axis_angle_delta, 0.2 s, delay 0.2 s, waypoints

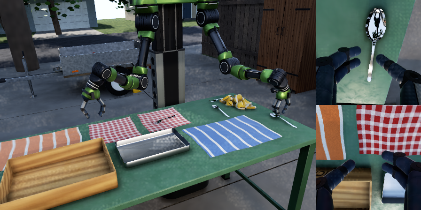R 378 -659 161, 0 -1 -100, -9 100 -1, 45, tips 0 -32 145, 12 31 147, -12 31 147. L 652 371 58, -1 0 -100, 2 100 0, 26, tips 0 22 146, 12 -21 147, -12 -21 147. Base. Camera 1563 -764 673, -86 34 -39, 39 92 -5

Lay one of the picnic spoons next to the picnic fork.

right position: 0.0 0.0 0.0; rotation: 0.79 -0.18 -0.59 0.7; gripper: 4.5; thumb: 0.0 0.1 0.0; index: 0.0 0.0 -0.1; middle: 0.0 0.0 -0.1
left position: 0.4 0.6 -0.4; rotation: 0.10 -0.54 0.84 0.6; gripper: 2.5; thumb: 0.0 -0.1 0.0; index: 0.0 0.1 0.0; middle: 0.0 0.0 0.0
base: 0.0 0.0 0.0
